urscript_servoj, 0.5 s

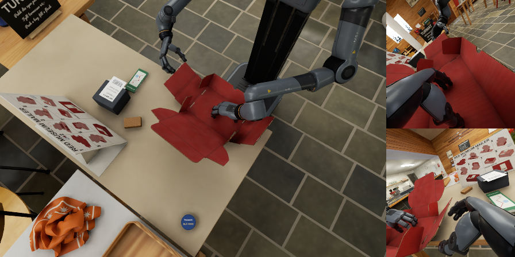R joints -19 31 5 107 93 -50 1, 456 -252 880, 6 88 -47, 100 -7 -1, 62, tips 17 7 123, 27 86 125, 6 86 125, -16 87 121. L joints 21 29 -37 93 63 -66 -50, 512 70 819, 2 -1 -100, -12 99 -1, 76, tips 17 0 124, 28 -92 125, 6 -93 125, -17 -93 121. Torso joints 740. Base. Camera 930 245 1821, -26 -24 -93, -61 79 -4
servoj([-0.3287, 0.5426, 0.0844, 1.8654, 1.6263, -0.8690, 0.0212]) # right
rq_move(90) # right
set_thumb([0.017, 0.007, 0.123]) # right
set_index([0.027, 0.086, 0.125]) # right
set_middle([0.006, 0.086, 0.125]) # right
set_ring([-0.016, 0.087, 0.121]) # right
servoj([0.3705, 0.5049, -0.6376, 1.6247, 1.0984, -1.1454, -0.8675]) # left
rq_move(54) # left
set_thumb([0.017, 0.000, 0.124]) # left
set_index([0.028, -0.092, 0.125]) # left
set_middle([0.006, -0.093, 0.125]) # left
set_ring([-0.017, -0.093, 0.121]) # left
set_torso([0.740])
set_base([0.000, 0.000, 0.0000])

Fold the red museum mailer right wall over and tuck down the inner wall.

servoj([-0.3281, 0.5427, 0.0847, 1.8646, 1.6265, -0.8697, 0.0217]) # right
rq_move(26) # right
set_thumb([0.017, -0.011, 0.122]) # right
set_index([0.029, 0.106, 0.120]) # right
set_middle([0.006, 0.100, 0.123]) # right
set_ring([-0.017, 0.094, 0.120]) # right
servoj([0.3699, 0.5038, -0.6373, 1.6198, 1.1014, -1.1431, -0.8725]) # left
set_thumb([0.017, 0.000, 0.123]) # left
set_index([0.028, -0.093, 0.125]) # left
set_base([0.000, 0.000, 0.0006])
